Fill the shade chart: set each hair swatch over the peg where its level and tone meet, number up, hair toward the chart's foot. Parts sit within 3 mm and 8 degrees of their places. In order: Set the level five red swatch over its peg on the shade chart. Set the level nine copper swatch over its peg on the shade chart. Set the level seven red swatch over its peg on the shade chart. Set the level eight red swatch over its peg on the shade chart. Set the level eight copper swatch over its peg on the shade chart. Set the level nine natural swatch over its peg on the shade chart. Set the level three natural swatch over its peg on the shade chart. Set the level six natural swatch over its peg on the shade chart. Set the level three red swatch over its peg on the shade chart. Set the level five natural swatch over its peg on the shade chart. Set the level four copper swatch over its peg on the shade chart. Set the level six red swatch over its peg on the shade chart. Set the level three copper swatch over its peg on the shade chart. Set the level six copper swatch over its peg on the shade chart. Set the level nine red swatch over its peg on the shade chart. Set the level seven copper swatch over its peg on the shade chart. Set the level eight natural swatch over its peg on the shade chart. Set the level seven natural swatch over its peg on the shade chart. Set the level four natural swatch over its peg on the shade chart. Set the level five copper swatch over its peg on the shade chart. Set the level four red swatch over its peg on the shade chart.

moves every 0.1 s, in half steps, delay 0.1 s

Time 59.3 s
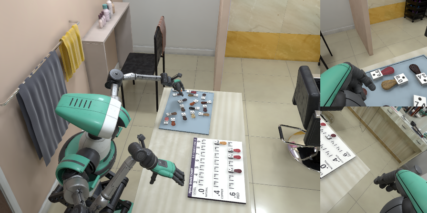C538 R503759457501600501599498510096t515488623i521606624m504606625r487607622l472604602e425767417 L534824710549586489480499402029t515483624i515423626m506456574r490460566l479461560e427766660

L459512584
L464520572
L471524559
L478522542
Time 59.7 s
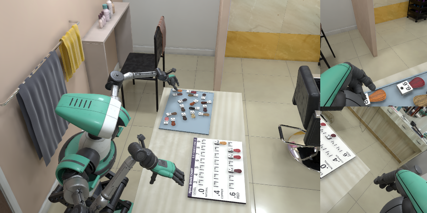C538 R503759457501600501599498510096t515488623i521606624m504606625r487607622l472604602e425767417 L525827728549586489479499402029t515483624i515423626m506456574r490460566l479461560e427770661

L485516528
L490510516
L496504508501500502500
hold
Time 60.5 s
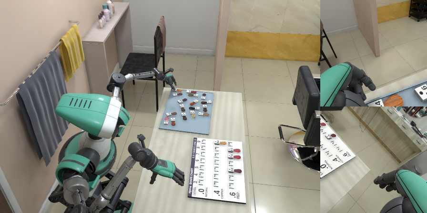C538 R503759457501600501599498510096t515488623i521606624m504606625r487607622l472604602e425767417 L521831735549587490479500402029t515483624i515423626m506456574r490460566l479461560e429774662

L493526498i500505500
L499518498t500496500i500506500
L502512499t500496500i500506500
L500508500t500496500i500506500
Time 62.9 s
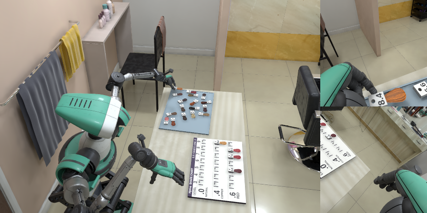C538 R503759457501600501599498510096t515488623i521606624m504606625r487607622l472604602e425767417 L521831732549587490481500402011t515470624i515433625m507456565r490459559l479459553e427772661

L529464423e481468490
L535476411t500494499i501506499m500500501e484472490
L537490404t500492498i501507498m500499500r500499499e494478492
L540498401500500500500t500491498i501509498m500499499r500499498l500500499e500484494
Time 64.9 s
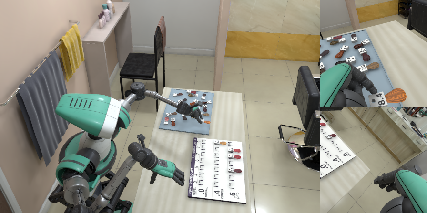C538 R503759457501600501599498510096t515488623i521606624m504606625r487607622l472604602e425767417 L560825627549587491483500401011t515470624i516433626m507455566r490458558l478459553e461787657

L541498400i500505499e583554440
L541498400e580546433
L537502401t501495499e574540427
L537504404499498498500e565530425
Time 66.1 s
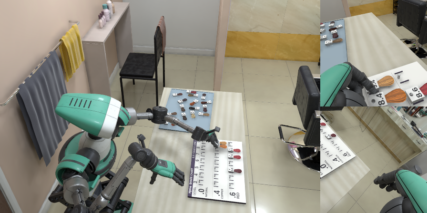C538 R503759457501600501599498510096t515488623i521606624m504606625r487607622l472604602e425767417 L578830580549587492484500401011t515470624i515433626m507455565r490458558l478459553e494807621

hold
hold
hold
L496502495499494493500
L496504493500488487500
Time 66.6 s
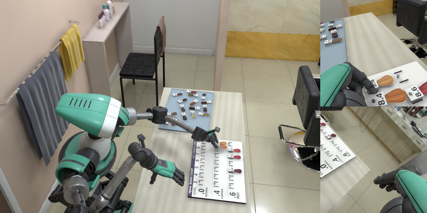C538 R503759457501600501599498510096t515488623i521606624m504606625r487607622l472604602e425767417 L578830580550586492485500401011t515470624i515433626m507455566r490458559l478459553e494807620

L498506494501490492500
L499508498
L498510501
L500512500
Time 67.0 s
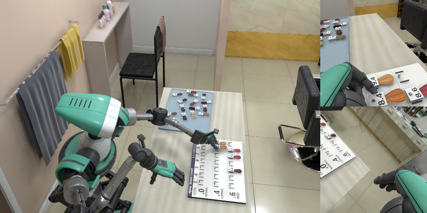C538 R503759457501600501599498510096t515488623i521606624m504606625r487607622l472604602e425767417 L577832579555584495490501400011t515470624i515433626m507455566r490458559l478459553e494809619

L500514500
L499516498
L499512498
L499506498
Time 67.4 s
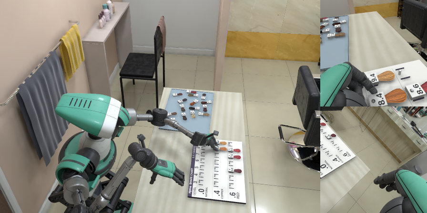C538 R503759457501600501599498510096t515488623i521606624m504606625r487607622l472604602e425767417 L577835579554584495490501400011t515470624i515433626m507455566r490458559l478459553e494810619

L500502503
L500500506
hold
hold
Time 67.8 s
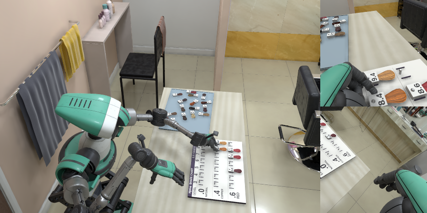C538 R503759457501600501599498510096t515488623i521606624m504606625r487607622l472604602e425767417 L577836580555584495490500401011t515470624i515433626m507455566r490458559l478459553e493811619

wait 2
L500500500t501497499i500502499
Lt500499500i500499500
Lt500501500
L500500500t500502500i500498500
Lt500503500i500498500
Lt500503500i500497500
Lt500510500i500493500m500501503r500500502l500501502
L499498498t500514500i500492500m500501505l501502503
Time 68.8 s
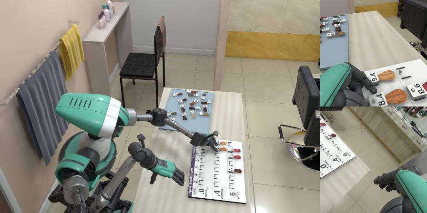C538 R503759457501600501599498510096t515488623i521606624m504606625r487607622l472604602e425767417 L577836580555584495490501400015t515473624i515430626m507455566r490458559l478459553e493811619

L499482498t500515500m499500506l500501502
L500464503500502500500t500508500m499500505r500502504l500500502
L496464517501508502500t499500500l500500502
L488472536501516504500t500496500m500500502r500502503e482478547
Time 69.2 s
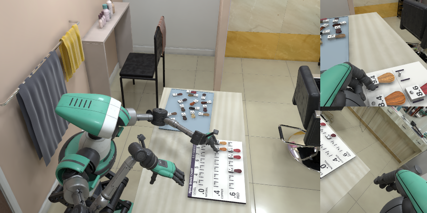C538 R503759457501600501599498510096t515488623i521606624m504606625r487607622l472604602e425767417 L577832580555584495489500401033t515488624i515423626m506456572r490458561l478460555e494810619

L483474554501524507500r500500502l500500502e467474570
L480472569501530507500t500498500r500500502e453470581
L478480576502534509500l500500502
L475488579503536510500
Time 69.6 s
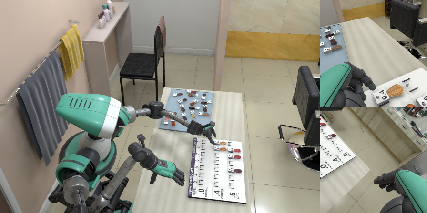C538 R503760457501600501599499510096t515488623i521606624m504606625r487607622l472604602e425767417 L574826590549586487473501404030t515484624i515422626m506456574r490460565l478460558e487804633

L475494579503536510500
L475496579503536510500l501501501
L476498580503536510500
L476498577505536509500
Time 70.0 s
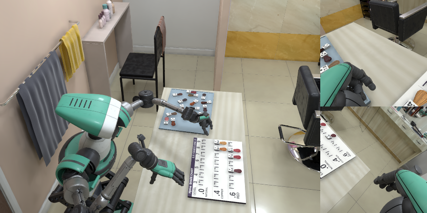C538 R503759457501600501599498510096t515488623i521606624m504606625r487607622l472604602e425767417 L569825607538590478448501414030t515484624i515422626m506456574r490460566l478461559e472795650

L476496577505536509500
L475498579506536508500
L476498580506536508500
L478498579508536506500
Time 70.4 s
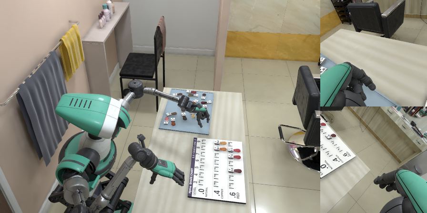C538 R503759457501600501599498510096t515488623i521606624m504606625r487607622l472604602e425767417 L563825624525593473427500432030t515484624i515422626m506456574r490460566l479461560e456783658

L476498577508536506500
L475500579508536506500
L475498579509536505500e471486503
L476498577510536502500e477496504
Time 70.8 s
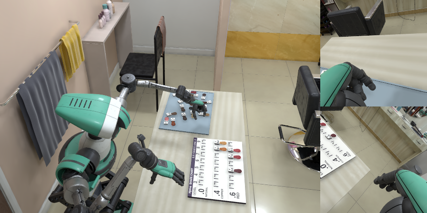C538 R503759457501600501599498510096t515488623i521606624m504606625r487607622l472604602e425767417 L558825641513596474411500454030t515484624i515422626m506456574r490460566l479461560e446774660

L478504573510534502500
L477512569510532502500
L479520559508530504500
L483524551507526502500
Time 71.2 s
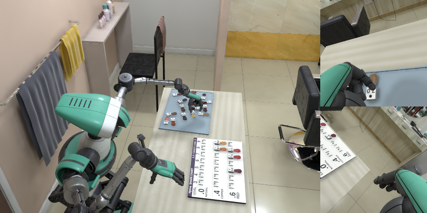C538 R503759457502600501599498510096t515488623i521606624m504606625r487607622l472604602e425767417 L553826658505598478402500478030t515484624i515422626m506456574r490460566l479461560e442774661

L488522539506520500500
L491516526504514499500
L496508514503508500500
L498504507
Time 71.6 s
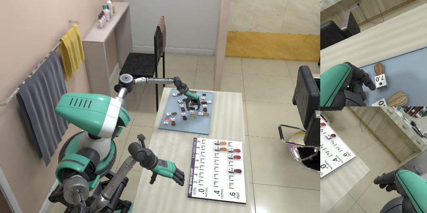C538 R503759457501600501599498510096t515488623i521606624m504606625r487607622l472604602e425767417 L550831667502598482400500493030t515484624i515422626m506456574r490460566l479461560e443776661

L498500501
hold
hold
hold
L498516501500498500500t500495500i500505500
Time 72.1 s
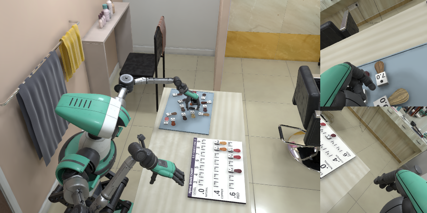C538 R503759457501600501599498510096t515488623i521606624m504606625r487607622l472604602e425767417 L550831668501598482400500495030t515484624i515422626m506456574r490460566l479461560e443776661

L497530503500496500500
L496528501t500495500i500506500
L497518500t500496500i500506500
L500510500t500496500i500506500
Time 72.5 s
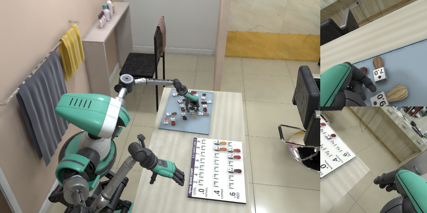C538 R503759457501600501599498510096t515488623i521606624m504606625r487607622l472604602e425767417 L549836668501598482400500493023t515479624i516427626m506456574r490460566l479461560e443776661

Lt500496500i500506500
Lt500496500i500506500
Lt500495500i500506500
Lt500495500i500507500
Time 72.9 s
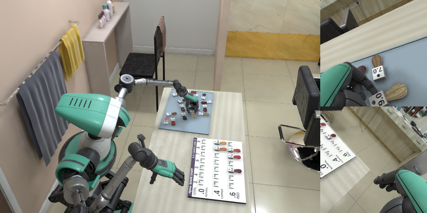C538 R503759457501600501599498510096t515488623i521606624m504606625r487607622l472604602e425767417 L549837668501598482400500493015t515475625i516434626m506456574r490460566l479461560e443776661

Lt500499500i500504499
Lt500494498i501508497m500500499r500500499l500500499
L500498500t501489497i502512496m500500497r500500497l500500497
L500482500t501485496i502513496l501500497
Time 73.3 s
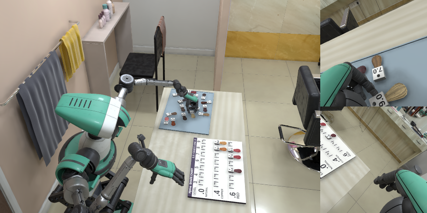C538 R503759457501600501599498510096t515488623i521606624m504606625r487607622l472604602e425767417 L549837668501598483400500493013t515475625i515437626m506456574r490460566l479461560e443776661

L500464497500498500500m500500497r500500497
L500462484500492500500m500500497r500500497l501499497
L503468469500484500500m500500497
L507470452500476500500m500500497r500500497
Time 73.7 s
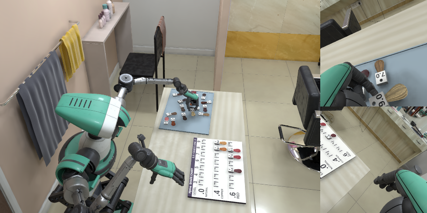C538 R503759457501600501599498510096t515488623i521606624m504606625r487607622l472604602e425767417 L549831667502598483400500490012t515473624i516437626m506456570r490460562l479461556e442775661

L511470441500468500500m500500497r500500497l500500498
L511476433501464502500
L510484429501464502500m500500497r500499497l500500498
L510492429500462500500
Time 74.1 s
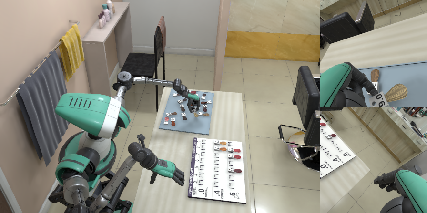C538 R503759457501600501599498510096t515488623i521606624m504606625r487607622l472604602e425767417 L551825655505599484405500469012t515473624i516437626m506456567r491460559l479460553e441771661

L512498430500462500500t502486497m500500497l500499499
L512500430500462500500
L513500429500462500500m500499498r499499499l500499499
L512500427500462500500
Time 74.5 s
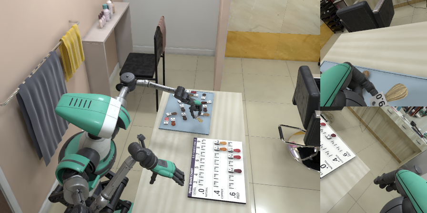C538 R503759457501600501599498510096t515488623i521606624m504606625r487607622l472604602e425767417 L554824639509599486418500443012t515473624i516437626m506456563r491459557l479460552e447774660

L510500429500462500500
L512500430500462500500r500498499l500499499
L513500429500462500500
L512502427500462500500e586570446
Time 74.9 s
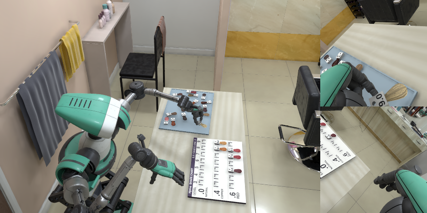C538 R503759457501600501599498510096t515488623i521606624m504606625r487607622l472604602e425767417 L556824624514598489437500422012t515473624i516437626m506455562r490458556l478459551e462788656

L512504427501462502500
L512508430501464502500
L510514431498468501500e565514440
L509518440498472501500e552474456
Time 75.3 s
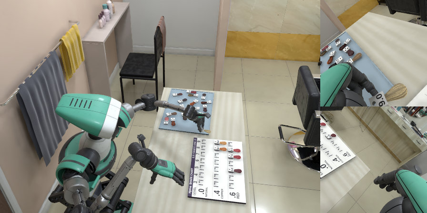C538 R503759457501600501599498510096t515488623i521606624m504606625r487607622l472604602e425767417 L559825608516598493462500408012t515473624i516437626m506455562r490457555l478458550e479802643

L507516452501474502500e540452469
L506514466501480502500e529460476
L505510478500486500500e519476482
L501508486e509488489
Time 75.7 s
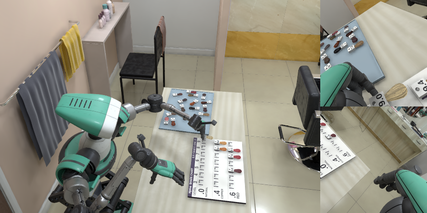C538 R503759457502600501599498510096t515488623i521606624m504606625r487607622l472604602e425767417 L560829598517599497480500402012t515473624i516437626m506455562r490457555l478458550e489795634

L500502494500498500500
hold
hold
hold
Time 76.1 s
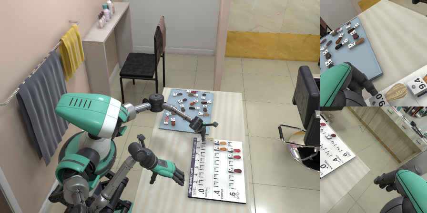C538 R503759457501600501599498510096t515488623i521606624m504606625r487607622l472604602e425767417 L561830596517599498484500401012t515473624i516437626m506455562r490457555l478458550e490793633

L497506500496500495500
L496512501495502491500
L496514501
L497514500
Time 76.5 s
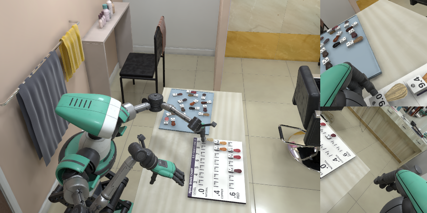C538 R503759457501600501599498510096t515488623i521606624m504606625r487607622l472604602e425767417 L560832596521598495483499401012t515473624i516437626m506455562r490457555l478458550e489794634

L499516498499500498500
L500518500
L500514500
hold
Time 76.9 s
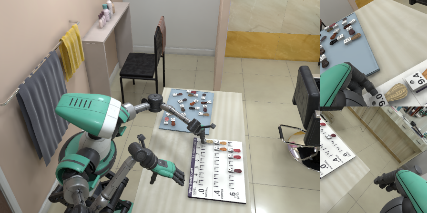C538 R503759457501600501599498510096t515488623i521606624m504606625r487607622l472604602e425767417 L560835596521598495483498402012t515473624i516437626m506455562r490457555l478458550e488795635

L500504503
L501504504
hold
hold
